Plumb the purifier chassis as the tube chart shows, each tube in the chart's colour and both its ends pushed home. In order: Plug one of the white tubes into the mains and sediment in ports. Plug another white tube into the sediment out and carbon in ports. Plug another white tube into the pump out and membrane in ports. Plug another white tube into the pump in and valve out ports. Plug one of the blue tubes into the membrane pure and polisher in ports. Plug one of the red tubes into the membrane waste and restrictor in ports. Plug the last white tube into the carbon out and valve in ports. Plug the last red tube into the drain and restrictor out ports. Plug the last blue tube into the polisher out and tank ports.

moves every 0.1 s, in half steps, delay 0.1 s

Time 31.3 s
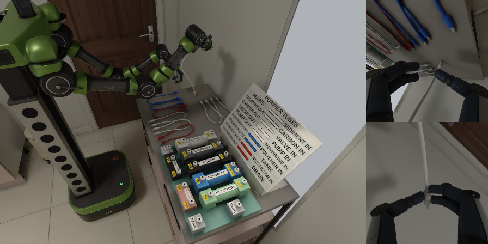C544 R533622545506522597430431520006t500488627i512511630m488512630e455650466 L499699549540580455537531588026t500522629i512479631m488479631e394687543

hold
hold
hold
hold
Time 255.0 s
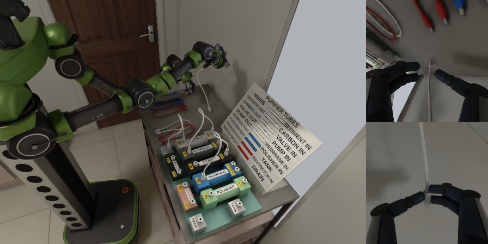C544 R556629509537522590440431541006t500488627i512511630m488512630e459623412 L520699515541580456535532588026t500522629i512479631m488479631e424691489

L499496494
hold
hold
hold
hold
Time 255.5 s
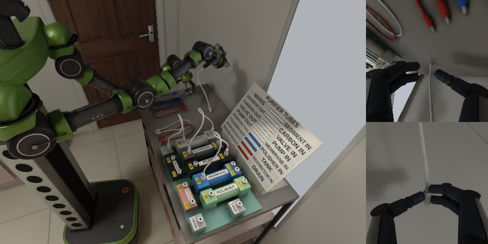C544 R556629509537522590440431541006t500488627i512511630m488512630e459623412 L520699515541580455535532588026t500522629i512479631m488479631e424691489

L498498499
R494498495
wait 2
R495498494
hold
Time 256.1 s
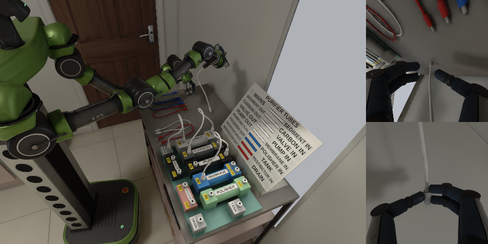C544 R556629509537522590440431541006t500488627i512511630m488512630e459624412 L520699515541580455535532588026t500522629i512479631m488479631e424691489

R495498494
hold
hold
L510508490498500496500
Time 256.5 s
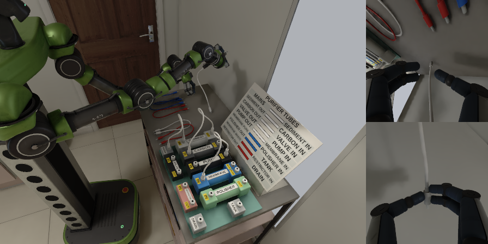C544 R556629509537522590440431541006t500488627i512511630m488512630e459624412 L520699515541580455535532588026t500522629i512479631m488479631e424691489

L523520482494500491500
L541536471487502481500
L554548463480502473500
L562556459475500467500
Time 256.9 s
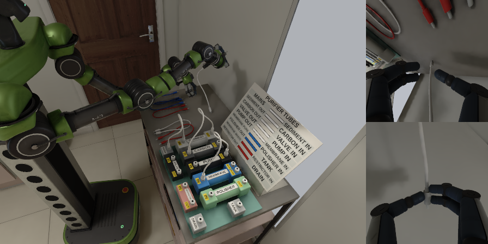C544 R556629509537522590440431541006t500488627i512511630m488512630e459624412 L524702512545575452537533587026t500522629i512479631m488479631e423693488

L565560455473500463500
L568560458474500464500
L568558461478500466500
L567548469483498475500
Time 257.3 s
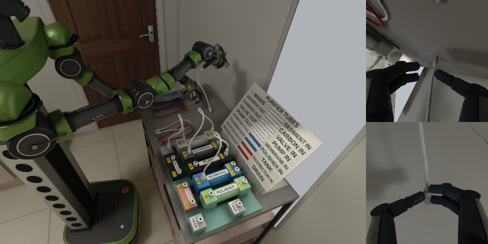C544 R556629509537522590440431541006t500488627i512511630m488512630e459624412 L535712506557559442544537582026t500522629i512479631m488479631e421694486

L561538480
L551526490
L539518494
L525510496
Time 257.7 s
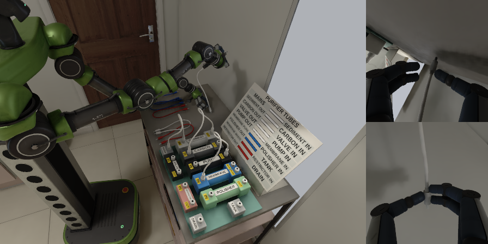C544 R556629509537522590440431541006t500488627i512511630m488512630e459624412 L544717503562550440547538580026t500522629i512479631m488479631e423693486

hold
L506500499
hold
hold
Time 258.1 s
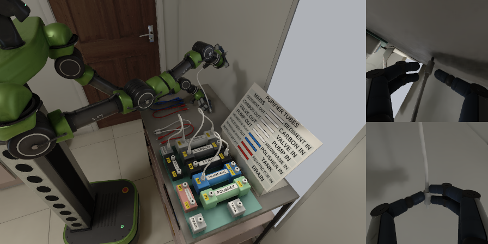C544 R556629509537522590440431541006t500488627i512511630m488512630e459624412 L548719503562550440547538580026t500522629i512479631m488479631e426691486

hold
hold
L502498497
L506498495
L508498496
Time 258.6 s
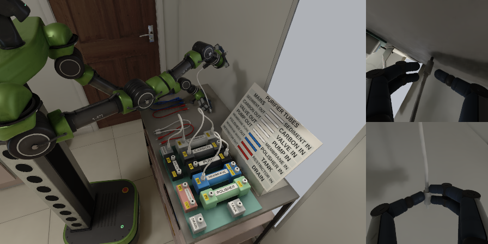C544 R556629509537522590440431541006t500488627i512511630m488512630e459624412 L548719503562550440547538580026t500522629i512479631m488479631e426690486

hold
hold
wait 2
L498498496t500495500i500505500m500505500
L500500497
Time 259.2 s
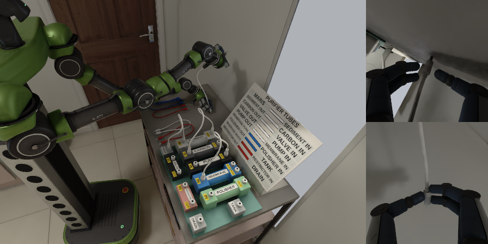C544 R556629509537522590440431541006t500488627i512511630m488512630e459624412 L549719503562550440547538580025t500522629i512479631m488479631e427690486

Lt500495500i500505500m500505500
L500498497t500495500i500505500m500505500
Lt500495500i500505500m500505500
Lt500495500i500505500m500505500
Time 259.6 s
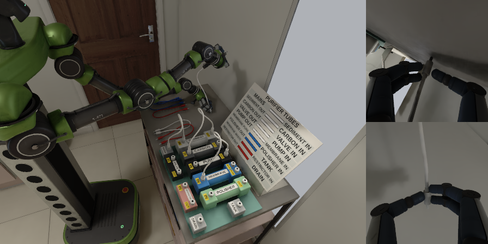C544 R556629509537522590440431541006t500488627i512511630m488512630e459624412 L549720502562550440547538580014t500516629i512485631m488485631e427690486

Lt500495500i500505500m500505500
Lt500501500i500500499m500505500
Lm500505500
Lm500505500
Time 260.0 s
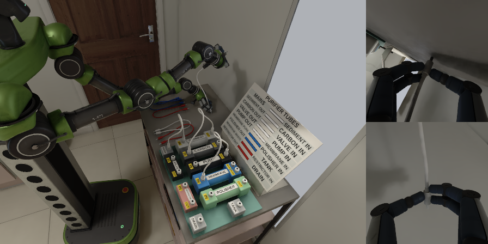C544 R556629509537522590440431541006t500488627i512511630m488512630e459624412 L549719502562550440547538580007t500513630i512487631m488491631e427690486

Lt500492496i500506498m500503498
Lt500486492i500510496m500506495
Lt500483489i500513493m500508493
Lt500487491i500515492
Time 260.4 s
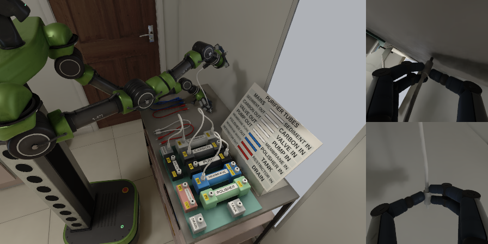C544 R556629509537522590440431541006t500488627i512511630m488512630e459624412 L549719502562550440547538580000t500509628i512487631m488497628e427690486

Lt500488492i500517491m500505497
Lt500489493m500504498
hold
hold
hold
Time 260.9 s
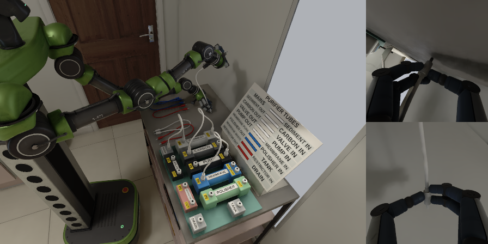C544 R556629509537522590440431541006t500488627i512511630m488512630e459624412 L549719502562550440547538580000t500508627i512486631m488500626e427690486

R495498479507502508500 L497478498
R492498460513504517500t500514491i500487492m500487493 L498456496t500483487i500522487m500508495
R483498428523506529500t500515490i500486492m500486492 L501420486502502501500t500480484i500524484m500510493
R470498402532506538500 L504394471502506504500i500525484m500510493
R458500378537506544500t500516489i500485491m500485491 L509384440507514508500
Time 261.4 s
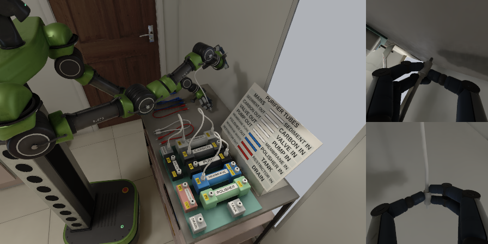C544 R555628503537519591448423537006t500489627i512511630m488512630e460636408 L549712502562550440547538580000t500508627i512486631m488502626e428689486

R450502365541508545500t500518487i500483489m500483490 L514384409509518511500m500509493
R445504358543508546500t500520485i500481488m500481488 L516392386509522514500
R442506356544510545500t500520484i500480487 L517394374510524517500
R439508356544510542500m500480487 L515398370510524517500
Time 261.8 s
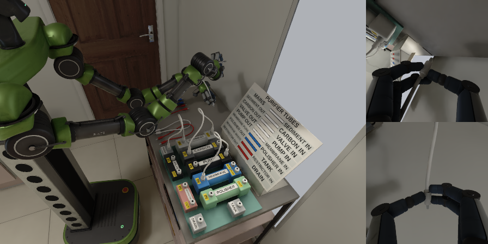C544 R549629486538510592467408523005t500490626i512511630m488512630e460653399 L551697491555555437551538577000t500507627i512486631m488502626e434685484

R436510357544510542500 L512402368511524515500
R436512357543510539500 L508404363511526515500i500526483m500509493
R435514359543512539500 L504408362513526517500
R435518359543514539500 L499410358513526517500
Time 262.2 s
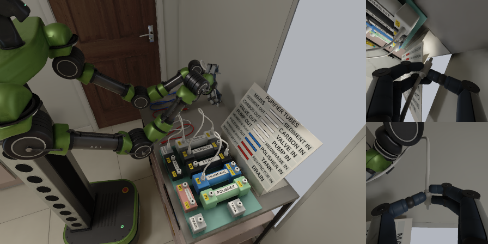C544 R539630461544496590493400499004t500490625i512511630m488512630e454675382 L554680468539564434558538572000t500508627i512486631m488502626e446674475

R434524360543514539500 L495414358514526518500
R434530363545516537500 L488418357514528518500
R434536366545516537500 L480422357514530518500
R435542369546518536500 L470428357514532518500
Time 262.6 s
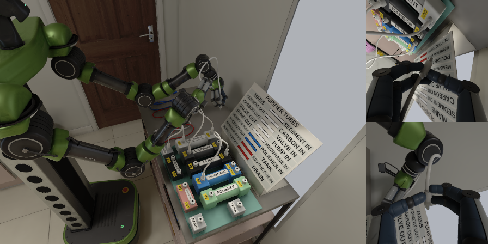C544 R529634439554486583512404476004t500490625i512511630m488512630e444689370 L553668446523572434564539566000t500508627i512486631m488503626e455663465

R437548370546520536500 L460436357514534518500
R437558375546524536500 L446448360515536516500
R441568380547526534500 L432464362515538516500t500481486i500526482
R441578390547528534500 L421480368515540513500
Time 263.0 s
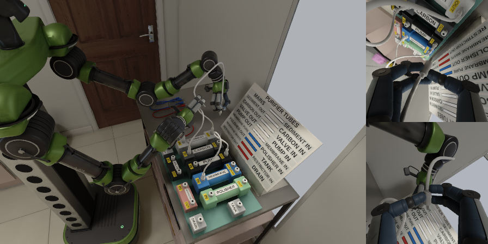C544 R520642419566479572526416452004t500490625i512511631m488512630e426702359 L546658424504578438572540556000t500508627i512486631m488503626e459654453

R441586398547530534500 L411496374512544511500
R438592408548534533500 L407516380510546507500
R436598419548538533500t500517488i500482488m500482489 L404534388505548506500
R432604431548540533500t500519486i500480487m500480487 L408556396500550503500
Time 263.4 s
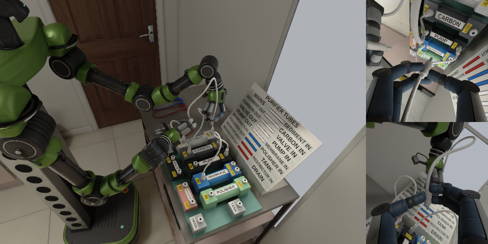C544 R512655402581477554529437428004t500491625i512511631m488512630e399710354 L533659404486582445581541541000t500508627i512487631m488503626e456656442

R428608440548544530500 L417576407493554502500
R424610447546544529500t500517488i500482488m500482488 L438598425483556500500
R424612452543544529500m500482489 L458612445476556500500
R424610455542540528500t500515491i500484490m500483490 L478618466477542501500t500479482i500524486
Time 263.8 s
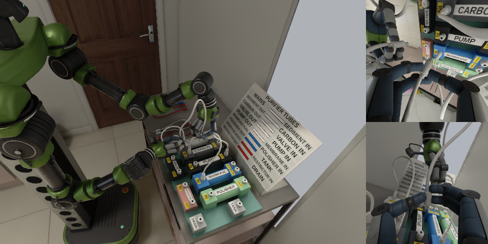C544 R501672392594481528519462409004t500491625i512511631m488512630e370709350 L520671389470580448589543515000t500508627i512487631m488503626e451664438

R430606457539536528500t500513492i500486491m500485491 L489614485483526500500
R438594462534530525500m500485491 L495596494
R449578468529524521500 L498578499
R462560475521518515500 L497558500
